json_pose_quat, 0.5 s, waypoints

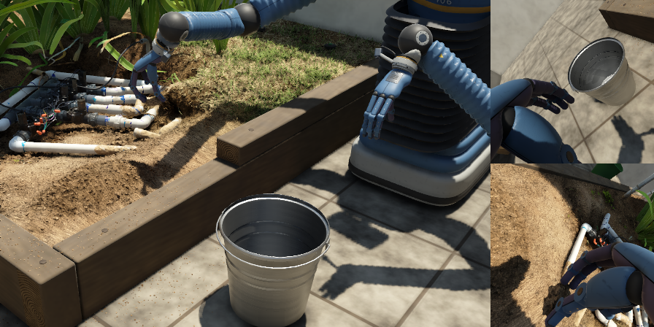R 881 -574 399, -11 10 -99, 44 -89 -13, 46, tips 14 11 144, 24 69 142, 6 74 143, -10 35 58. L 672 78 447, 0 0 -100, -100 0 0, 116, tips 15 27 139, 23 -111 142, 6 -111 142, -11 -112 137. Camera 2010 631 1086, -70 -52 -48, -62 79 4
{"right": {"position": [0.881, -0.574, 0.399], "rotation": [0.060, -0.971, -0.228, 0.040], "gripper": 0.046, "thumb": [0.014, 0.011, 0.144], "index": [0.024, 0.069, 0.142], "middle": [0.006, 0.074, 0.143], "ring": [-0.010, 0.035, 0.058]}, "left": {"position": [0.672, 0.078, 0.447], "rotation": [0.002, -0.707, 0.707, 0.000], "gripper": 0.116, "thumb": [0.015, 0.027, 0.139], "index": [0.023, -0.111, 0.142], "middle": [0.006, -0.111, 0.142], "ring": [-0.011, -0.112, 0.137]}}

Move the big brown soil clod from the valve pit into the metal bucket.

{"right": {"position": [0.925, -0.379, 0.401], "rotation": [0.089, -0.963, -0.249, 0.046], "gripper": 0.031, "thumb": [0.015, 0.021, 0.145], "index": [0.023, 0.063, 0.140], "middle": [0.006, 0.066, 0.140], "ring": [-0.010, 0.035, 0.057]}, "left": {"ring": [-0.011, -0.111, 0.137]}}
